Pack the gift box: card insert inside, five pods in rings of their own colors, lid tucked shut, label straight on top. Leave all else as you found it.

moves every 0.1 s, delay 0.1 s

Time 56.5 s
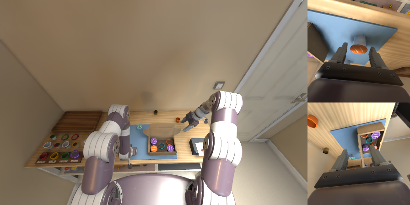C544 R560678364455589499502500400066e572574321 L460717337499590544400500498066e463599329

hold
L500499499500500500497
hold
L500500499500500500497
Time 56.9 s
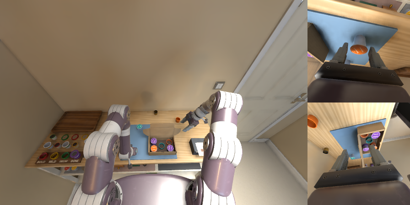C544 R560678364455589499502500400066e572574321 L461717337499590544400500498063e463599330

hold
L499499499500500500497
hold
L499499499500500500497
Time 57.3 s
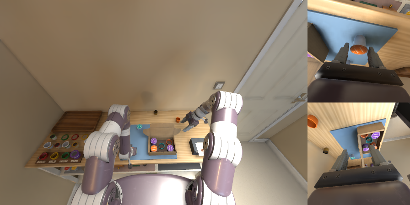C544 R560678364455589499502500400066e572574321 L460717337499590544400500498057e463599330

hold
L500500499500500500497
hold
L500499499500500500497
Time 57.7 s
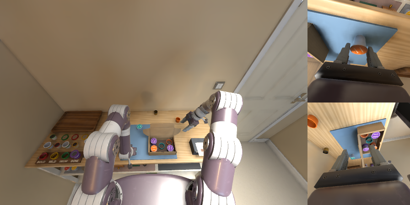C544 R560678364455589499502500400066e572574321 L461717337499590544400500498051e463599330

hold
L499499499500500500497
hold
L500494499
L500485499501500500496
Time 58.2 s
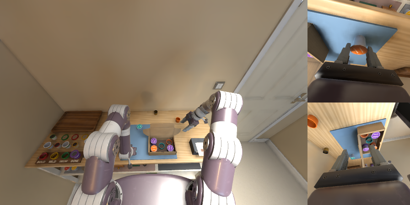C544 R560678364455589499502500400066e572574321 L460717337499590544400500498049e463599330

L500472499501500500509
L501459499
L511457502499500499500
L528465506500500497500
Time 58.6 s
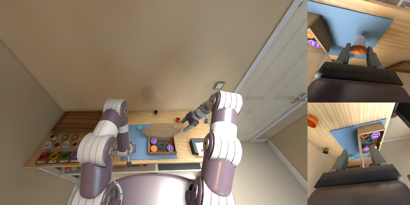C544 R560678364454589499502500400066e572574321 L461703337499590544400500498049e463587325

L542477510500501496500
L550490512500501496500
L554497514500500495500
L554499514500500495500
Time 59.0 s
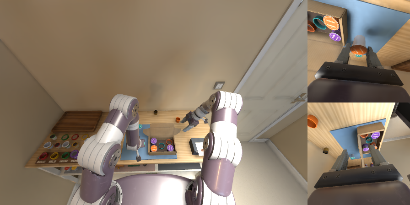C544 R560678364455589499502500400066e572574321 L480695342503590544400505498049e476574317

L553499513500501495500
L554499512500501494500
L554499512500501494500
L554499513500501494500
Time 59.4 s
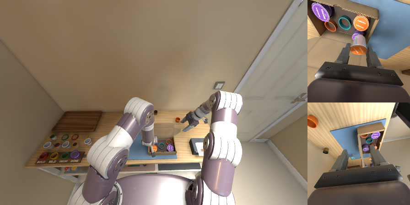C544 R560678364455589499502500400066e572574321 L504695347510589544401512498049e490575312

L554500513500500494500
L553500513501500495500
L545507511501501496500
L531520507500501496500
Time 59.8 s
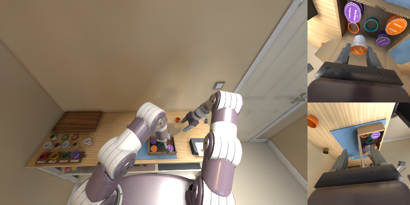C544 R560678364455589499502500400066e571574321 L527696353516588544402519498049e500579309

L517526503
L507524501
L501516500
L499506499
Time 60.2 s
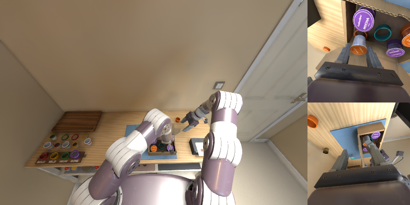C544 R560678364455589499502500400066e571574321 L534706355518588544402521498049e506590311

L498501499
hold
hold
hold
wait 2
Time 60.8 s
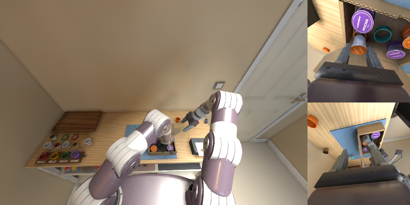C544 R560678364454589499502500400066e571574321 L533707355519588544402522499049e506591311

hold
L500504501
L501509504
L501511503
L500511501501499500500
L499510499
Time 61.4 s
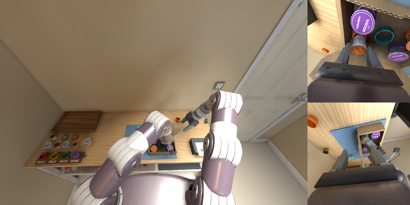C544 R560678364454589499502500400066e571574321 L534711356519588544402521498049e507595313

L500508499
L499505499
hold
L499499499
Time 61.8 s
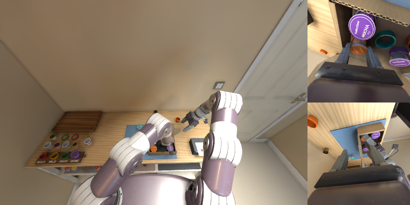C544 R560678364454589499502500400066e571574321 L534715357518588545402521498049e508599313

hold
L499499499500500500510
L499499499500500500509
hold
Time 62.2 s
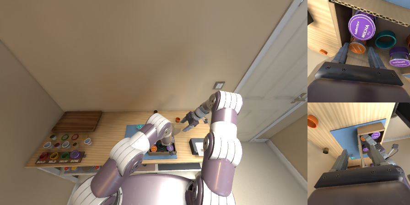C544 R560678364454589499502500400066e571574321 L534715357518588545402521498059e508599313

hold
L499498499
L498490499
L498480498
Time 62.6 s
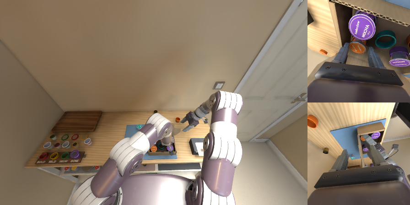C544 R560678364454589499502500400066e571574321 L534714356518588544402521498058e508599313

L497469493
L493463488
L478470488500501501500
L461482491
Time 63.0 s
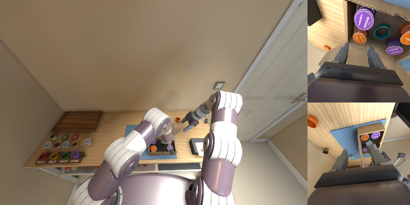C544 R560678364454589499502500400066e571574321 L532701353518588545402521498058e505587310

L451492494500501502500
Re500501500 L447498496e474491514
L447500496500500502500
L447500496500500502500
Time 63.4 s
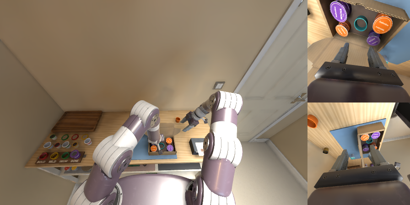C544 R560678364454589499502500400066e572574321 L511698351517588544402519500058e495580312

L447500496500501502500
L447500497500501502500
L447500498500501502500
L449500503500501502500
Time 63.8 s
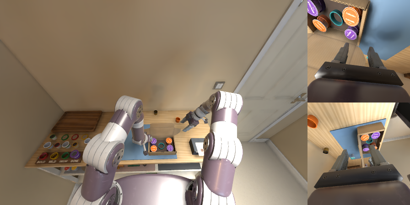C544 R560678364454589499502500400066e572574321 L489698350516588544401517502058e480578319

L454500515500501503500
L461499528500501504500
L472499540500501504500
L483500546500502504500
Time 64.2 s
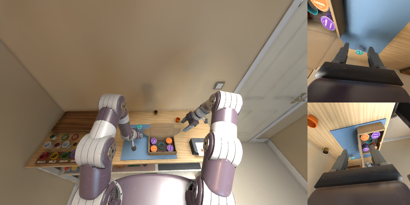C544 R560678364455589499502500400066e572574321 L470698359513589543401513504058e463578323

L491500549500503505500
L497500550501503506500
L504501547501503507500
L509504541501504507500
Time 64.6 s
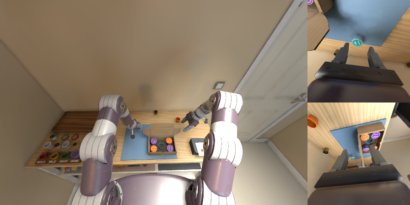C544 R560678364455589499502500400066e572574321 L467699381508590543400505508058e460582327

L508509525
L504513511
L501509502
hold
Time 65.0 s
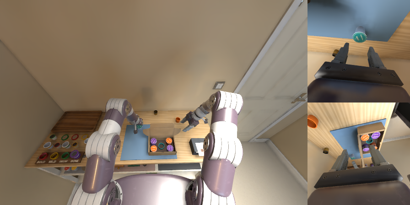C544 R560678364455589499502500400066e572574320 L469703390505590543401500511058e463590330

L500499499500501501500
hold
hold
hold
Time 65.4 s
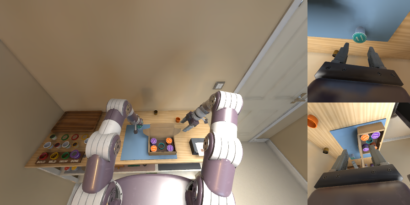C544 R560678364454589499502500400066e572574321 L469703390505590543401500512058e463591331

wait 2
L501499498
hold
L500499499
hold
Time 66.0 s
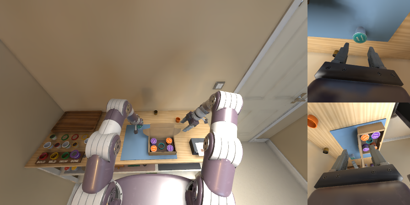C544 R560678364455589499502500400066e572574321 L470703390505590543401500512058e463591331

hold
L499506500501499500508
L499515502
L499522503
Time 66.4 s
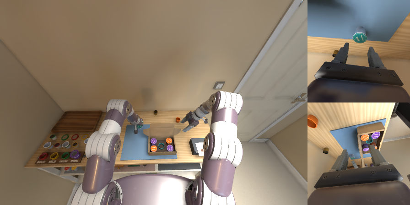C544 R560678364455589499502500400066e572574321 L470704391505590543401500512059e463592331

L499525503500499499500
L499522501
L500515500
L500506499
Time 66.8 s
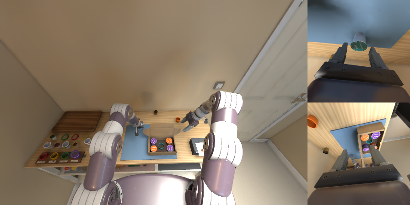C544 R560678364455589499502500400066e572574320 L470714392505590543401500511066e463602333

hold
L499499498
hold
L500500499501500500497
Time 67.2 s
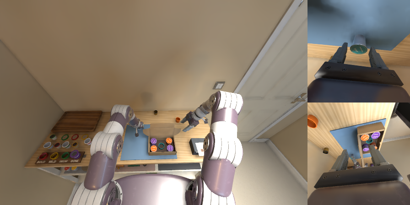C544 R560678364455589499502500400066e572574321 L470717392505590544401500510066e463604334

L500499499501500500496
hold
hold
hold
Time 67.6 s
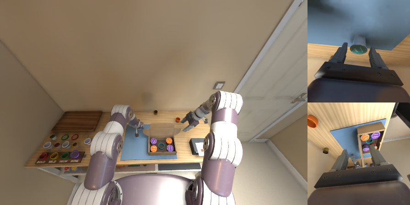C544 R560678364455589499502500400066e572574321 L470717392505590544401500511066e464604334

L499499499500500500497
hold
L500499499500500500497
hold
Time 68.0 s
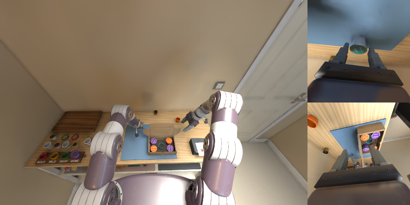C544 R560678364455589499502500400066e572574321 L469717392505590544401500511059e463604334

L500499499500500500497
hold
L499499499500500500497
hold
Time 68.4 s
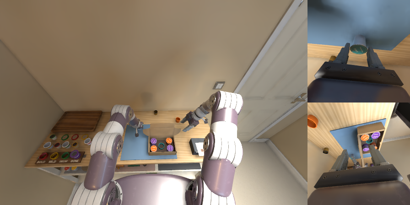C544 R560678364454589499502500400066e572574321 L470717392505590544401500510053e464604334

L500499499500500500497
hold
hold
L499498499500500500496
L499491499500500500509
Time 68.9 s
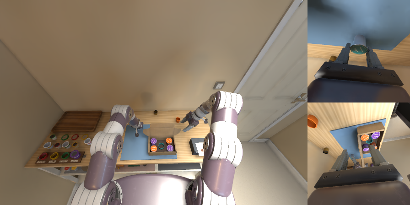C544 R560678364455589499502500400066e572574321 L470717392505590544401500510050e464604334

L500480499
L500467499
L499458497
L496459485
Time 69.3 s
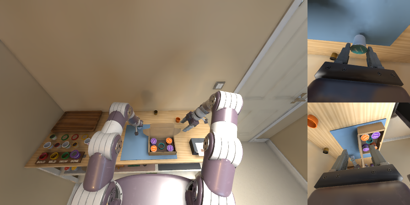C544 R560678364454589499502500400066e572574320 L470709392505590544401500511050e463597332

L492467471500498500500
L491481459500497500500
L493493451499497500500
L499499448499498500500
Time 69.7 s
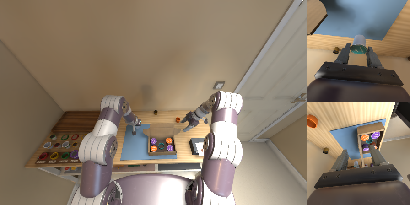C544 R560678364454589499502500400066e572574321 L467695381504589545400500508050e462581325

L506500448499498500500
Re500501500 L514500450500498500500e517491492
L522500454500498501500
L533500466499498501500
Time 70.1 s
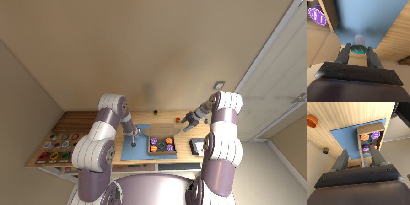C544 R560678364455589499502500400066e572574321 L470694360502589545400500505050e466575320

L543500478499498500500
L549501488
L551500495500499499500
L551499499500499499500
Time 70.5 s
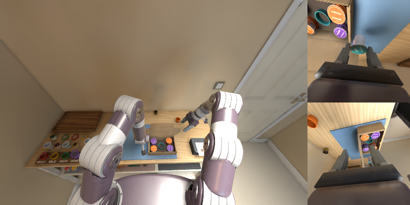C544 R560678364455589499502500400066e572574321 L487695349500590544400499502050e483575314

L551500499500499499500
L551501499500499499500
L548504499500499499500
L534515499
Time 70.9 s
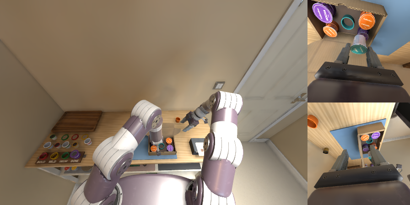C544 R560678364455589499502500400066e571574321 L510695349499590544400499499050e498577309

L519525500
L507524500
L501519500
L498510500
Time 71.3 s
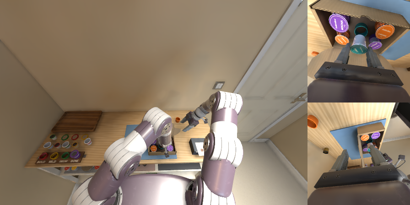C544 R560678364454589499502500400066e571574321 L520703349499590544400499499050e506586309

hold
hold
hold
L499499499
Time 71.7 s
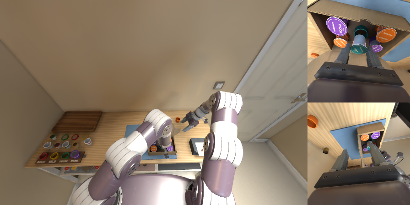C544 R560678364454589499502500400066e571574321 L520707349500590544400500499050e507589309

hold
L498502498500499500500
L497507496500498500500
L498511496
L498512497
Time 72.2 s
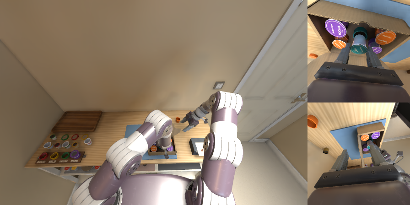C544 R560678364454589499502500400066e571574321 L520709348499590544400500497050e507590309

L498512498
L499511499
L499508499
hold
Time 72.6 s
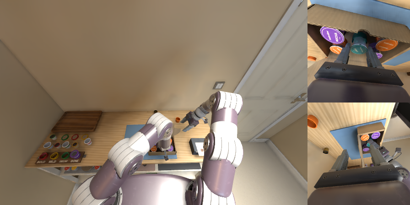C544 R560678364454589499502500400066e571574321 L519715348499590544400500497050e509595310

hold
L499499499
hold
L499499499500500500510
L499499499500500500508
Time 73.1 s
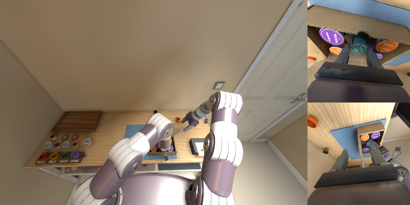C544 R560678364454589499502500400066e571574321 L519715348499590544400500497050e509596311

hold
hold
L499495499
L499487499
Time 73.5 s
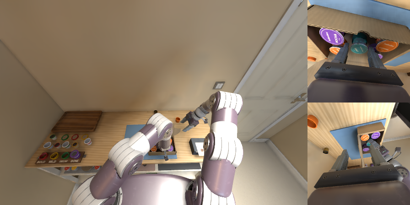C544 R560678364454589499502500400066e571574321 L519715348499590544400500497058e509596311

L499476497
L499466496
L493462495500503500500
L482464495500509500500
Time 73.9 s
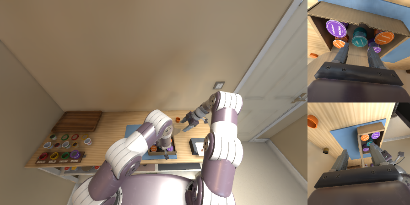C544 R560678364454589499502500400066e571574321 L519705347499590544400500497058e507587308

L474470496500514500500
L470476497500516500500
L469480497500516500500
L470481497500515500500
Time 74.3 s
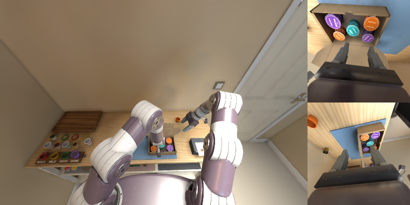C544 R560678364454589499502500400066e571574321 L512693346506590544401500513058e495573307

L472482496500515501500
L472482496500516501500
L472483497500515500500
L474485498500514500500
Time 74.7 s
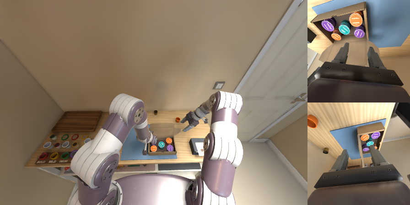C544 R560678364454589499502500400066e572574321 L498684345517590541408500539058e480565306

L476486499500514500500
L478486499500514500500
L481488501501514500500
L485491504501514500500
